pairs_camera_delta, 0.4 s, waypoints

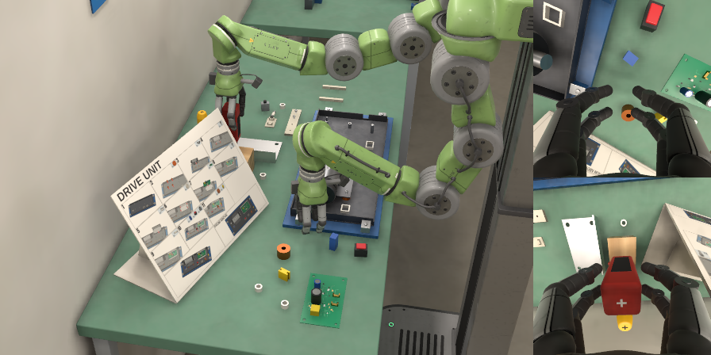R -97 -163 1962, 2 79 61, -25 59 -77, 54, tips 19 -35 147, 18 35 147, -18 35 147, -18 -35 147. L 107 112 1766, 1 79 62, 15 61 -78, 27, tips 18 22 146, 18 -21 146, -18 -22 146, -18 22 146. Base. Camera 1246, -2 -79 -61

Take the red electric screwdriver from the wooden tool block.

R: position x=+0 y=+8 z=+6 rotation rx=+0.0 ry=-0.2 rz=+0.2 grip=+1 thumb thumb_x=+0 thumb_y=+0 thumb_z=+1 index index_x=+0 index_y=+1 index_z=+0 middle middle_x=+0 middle_y=+1 middle_z=+0 ring ring_x=+0 ring_y=+0 ring_z=+0 | L: position x=+0 y=+0 z=+0 grip=+1 thumb thumb_x=+0 thumb_y=+0 thumb_z=+0 index index_x=+0 index_y=+0 index_z=+0 middle middle_x=+0 middle_y=+0 middle_z=+0 ring ring_x=+0 ring_y=+0 ring_z=+0
